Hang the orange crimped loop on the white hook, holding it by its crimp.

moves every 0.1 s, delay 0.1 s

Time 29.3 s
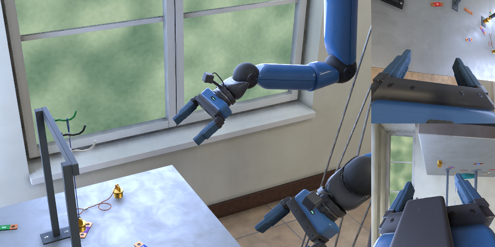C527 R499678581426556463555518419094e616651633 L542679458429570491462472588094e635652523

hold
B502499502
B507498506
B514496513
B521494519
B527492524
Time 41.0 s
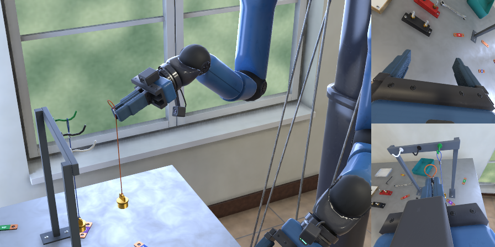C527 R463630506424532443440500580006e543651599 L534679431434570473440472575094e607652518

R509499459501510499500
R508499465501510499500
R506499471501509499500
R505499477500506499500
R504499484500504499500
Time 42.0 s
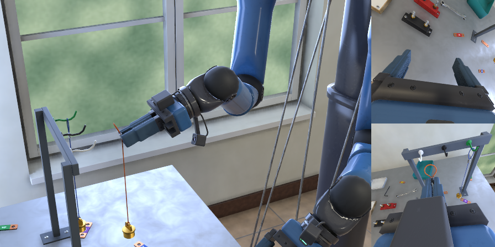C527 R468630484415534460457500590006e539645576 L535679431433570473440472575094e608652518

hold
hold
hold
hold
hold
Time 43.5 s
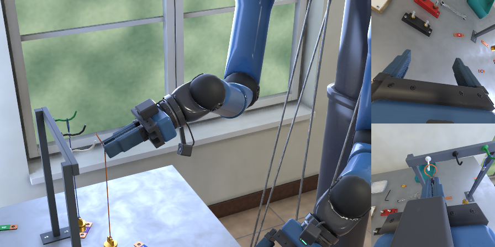C527 R459631473415534460457500590006e534640567 L535679431433570473440472575094e608652518

R490511493
R492512495
R495511497
R498509499
R500506500
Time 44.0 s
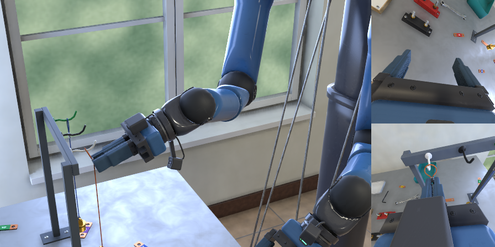C527 R456637470415534460457500590006e533639566 L534679431433570473440472575094e608652518

hold
hold
R500500500
hold
hold
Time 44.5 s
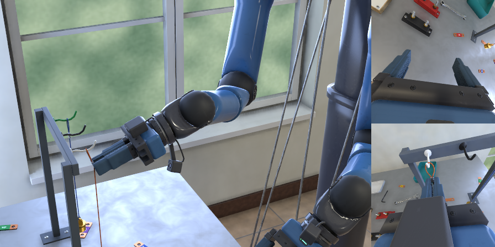C527 R456638470415534460457500590006e533639566 L535679431433570473440472575094e608652518

hold
hold
hold
hold
hold
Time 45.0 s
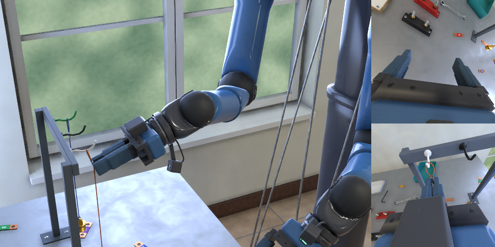C527 R456638470415534460457500590006e533639566 L535679431433570473440472575094e608652518

R500500500500500499526
hold
hold
hold
hold
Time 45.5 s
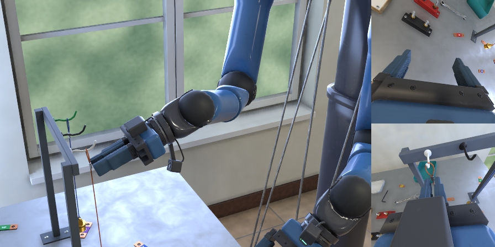C527 R456638470415534460457500590025e532639566 L534679431433570473440472575094e608652518

hold
R501500501
R504499502
R509499504
R517498508
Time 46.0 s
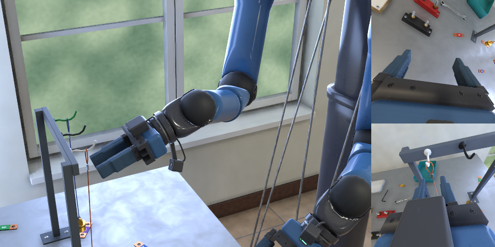C527 R458638471415535460457500590032e533640567 L534679431433570473440472575094e608652518

R525496511
R530496514
R531496515
R528496513
R523497510
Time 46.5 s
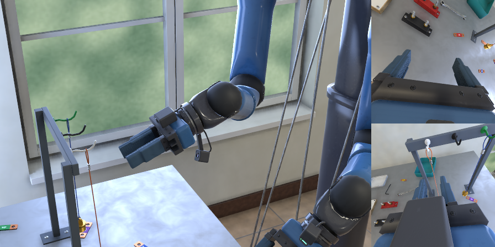C527 R473636479415534459457500590032e540645575 L535679431433570473440472575094e608652518

R516498507
R511498505
R506499503
hold
hold
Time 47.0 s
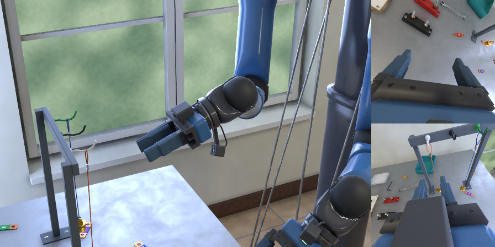C527 R478635481415534460457500590032e542646577 L535679431433570473440472575094e608652518

hold
hold
hold
hold
hold
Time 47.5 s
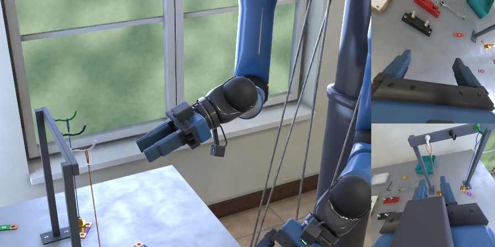C527 R478635481415534460457500590032e542646577 L535679431433570473440472575094e608652518

hold
hold
hold
hold
hold
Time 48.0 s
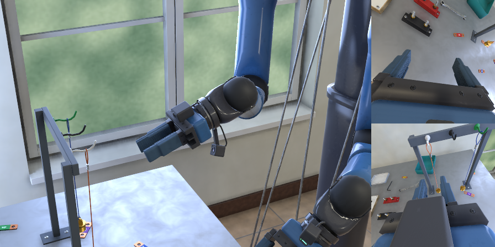C527 R478635481415534460457500590032e542646577 L535679431433570473440472575094e608652518

hold
hold
hold
hold
hold
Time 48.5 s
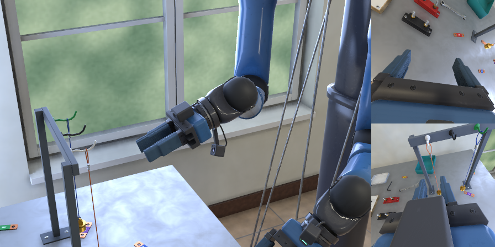C527 R478635481415534460457500590032e542646577 L535679431433570473440472575094e608652518

hold
hold
hold
hold
hold
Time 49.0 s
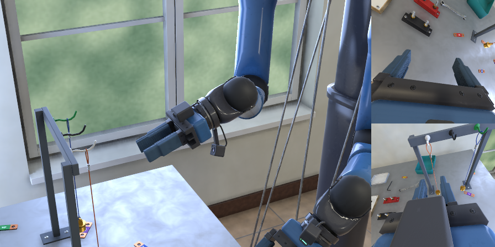C527 R478635481415534460457500590032e542646577 L535679431433570473440472575094e608652518

done
